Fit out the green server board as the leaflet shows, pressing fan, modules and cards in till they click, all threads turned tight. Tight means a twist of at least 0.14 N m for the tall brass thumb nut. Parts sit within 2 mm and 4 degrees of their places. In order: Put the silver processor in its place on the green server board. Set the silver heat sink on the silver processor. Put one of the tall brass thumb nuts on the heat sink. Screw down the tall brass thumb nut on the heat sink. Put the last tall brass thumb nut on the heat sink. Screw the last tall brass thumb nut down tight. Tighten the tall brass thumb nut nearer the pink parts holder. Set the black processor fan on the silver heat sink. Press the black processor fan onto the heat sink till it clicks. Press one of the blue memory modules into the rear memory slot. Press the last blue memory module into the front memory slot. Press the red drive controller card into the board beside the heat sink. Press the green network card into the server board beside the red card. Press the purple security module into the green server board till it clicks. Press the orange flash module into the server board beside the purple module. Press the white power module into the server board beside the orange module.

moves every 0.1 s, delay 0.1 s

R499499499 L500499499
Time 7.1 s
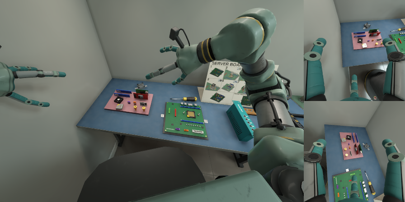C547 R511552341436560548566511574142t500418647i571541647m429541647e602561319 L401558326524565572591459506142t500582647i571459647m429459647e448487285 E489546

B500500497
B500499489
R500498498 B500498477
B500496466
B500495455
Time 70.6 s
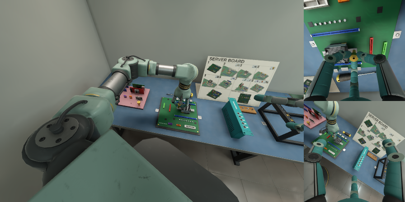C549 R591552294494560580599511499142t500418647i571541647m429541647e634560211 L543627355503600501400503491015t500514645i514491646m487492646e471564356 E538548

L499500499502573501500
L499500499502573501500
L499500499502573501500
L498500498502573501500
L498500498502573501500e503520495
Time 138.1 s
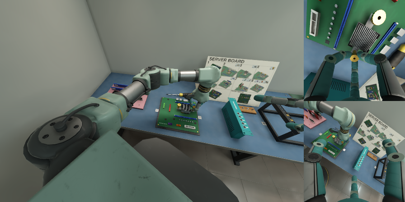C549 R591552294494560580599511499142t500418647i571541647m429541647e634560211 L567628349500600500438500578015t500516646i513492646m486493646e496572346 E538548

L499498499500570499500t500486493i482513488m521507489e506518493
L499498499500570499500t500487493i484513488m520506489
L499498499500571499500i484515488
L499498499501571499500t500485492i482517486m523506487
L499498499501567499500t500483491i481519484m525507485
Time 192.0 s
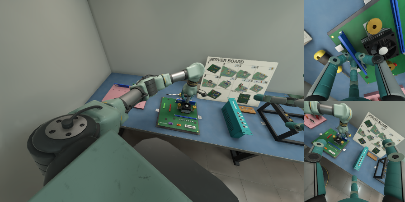C549 R592552295494560580599511499142t500418647i571541647m429541647e635561213 L560634369502600500478500402000t500510645i504495645m495495644e493584347 E538548

L497508499
L498501499
L498495499t500474482i470520470m531519471e500501499
L498494499t500490495i488508492m512508492e501500499
Lt500501500i500499500m499500500
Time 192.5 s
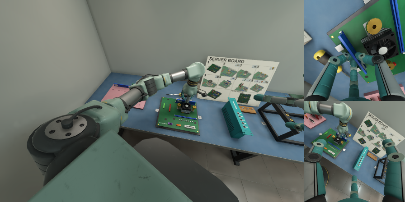C549 R591552295494560580599511499142t500418647i571541647m429541647e634561212 L559633368501600500478500402000t500510645i504495645m495495645e492584346 E538548

Lt500502500i501499500m499499500
L499496499t500502499i502499499m498498499
Lt500503499i503499499m497499499
hold
Li502499500
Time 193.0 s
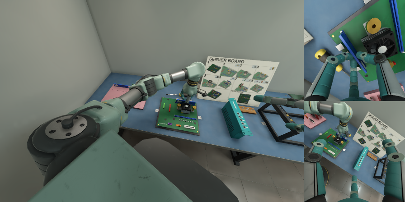C549 R591552294494560580599511499142t500418647i571541647m429541647e634561211 L558633367501600500478500402008t500514645i507493645m491493645e491584345 E538548

Lt500502500
Lt500502500
hold
L499499498t500502501
hold
Lt500503501
Lt500503501
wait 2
L499492498
L498484498
L494472500502500498500t500503502
L486464503505499495500t500502501i505498501m496498501
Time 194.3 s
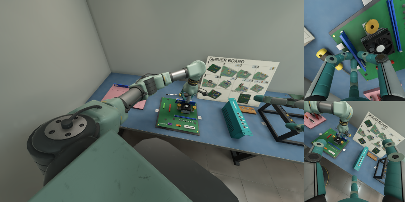C549 R591552294494560580599511499142t500418647i571541647m429541647e634561211 L558630367501600500478500402012t500518645i509492645m490492645e491583345 E538548

L469462510510499492500t500500501i507498501m495498501
L452465516514500489500t500501500m494498501e437500517
L438473521519500487500i505499501m496499501e422509513
L431481523522500487500e415516505
L428489523523499489500t500501501e414518497
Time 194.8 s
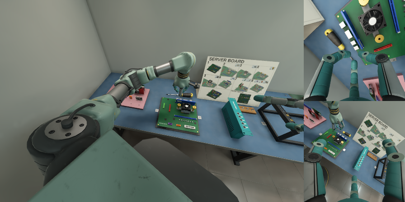C549 R591552294494560580599511499142t500418647i571541647m429541647e634561211 L543616373514597518480521404022t500519646i516490646m484490646e472580352 E538548

L427494523524499491500e416518489
L428497524522498495500e421512485
L428499524521498498500m499500500e426507481
L429499525517498502500
L429500525513498505500
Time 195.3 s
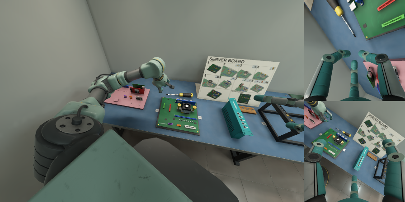C549 R591552294494560580599511499142t500418647i571541647m429541647e635561211 L514615385523585548485552416024t500520647i517490647m483490646e437586348 E538548

L429499526507497508500
L429499527501497510500
L429498528495497511500
L429498527490498511500
L429497528485498510500
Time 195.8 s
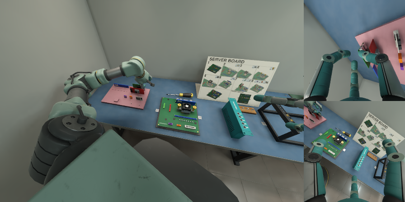C549 R591552294494560580599511499142t500418647i571541647m429541647e635561211 L484615397511584553481554418024t500520647i517490647m483490646e414578341 E538548

L429498528480498509500
L429500528476499507500
L430503528474499505500
L434507526475500503500
L441512524478500501500
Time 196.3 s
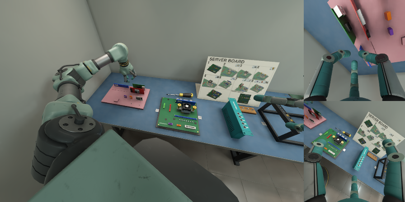C549 R591552294494560580599511499142t500418647i571541647m429541647e635561211 L457616407500596529479528406024t500520647i517490647m483490646e408570340 E538548

L451518518482500500500
L462522514486500500500
L475523508490500500500
L486521503494500500500
L493514500
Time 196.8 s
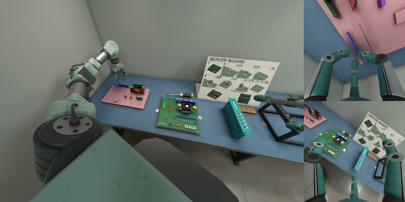C549 R591552294494560580599511499142t500418647i571541647m429541647e635561211 L436624415501600501478501402024t500520647i517490647m483490646e418571345 E538548

hold
L499501499500500500500
L500499498
hold
hold
hold
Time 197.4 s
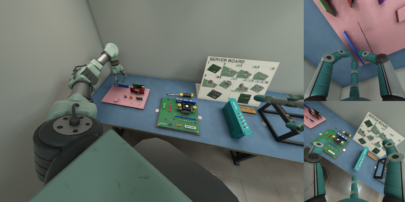C549 R591552294494560580599511499142t500418647i571541647m429541647e635561211 L435628415501600499478499402024t500520647i517490647m483490646e420573346 E538548

hold
hold
hold
hold
L501497498
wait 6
L500505498
L500511497
L500516497
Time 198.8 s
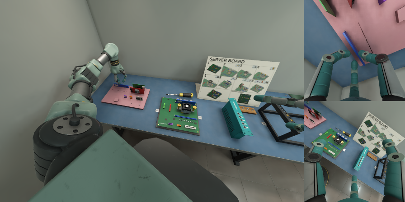C549 R591552294494560580599511499142t500418647i571541647m429541647e635561211 L435628415500600500478500402024t500520647i517490647m483490646e420573346 E538548

L500515497
L501512498
L501509498
L501505498
hold
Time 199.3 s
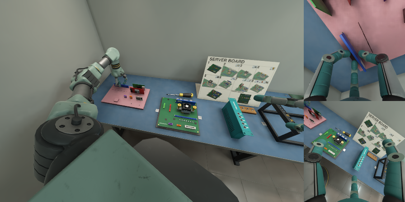C549 R591552294494560580599511499142t500418647i571541647m429541647e635561211 L435634415500600499478499402024t500520647i517490647m483490646e421575345 E538548

L500499498
hold
Lt500494500i496503500m504502500
hold
Lt500494500i495503500
Lt500494500i495503500m504502500
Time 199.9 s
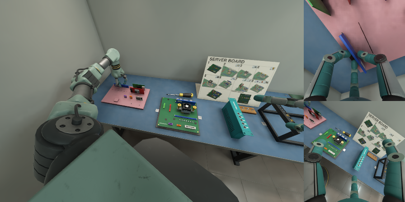C549 R591552294494560580599511499142t500418647i571541647m429541647e635561211 L435635414500600499478500402018t500516647i515492647m485491646e421576345 E538548

Lt500494500i495503500m504502501
Lt500498499i497502499m504502500
Lt500500499i500500499m505503500
Lm506504499
hold
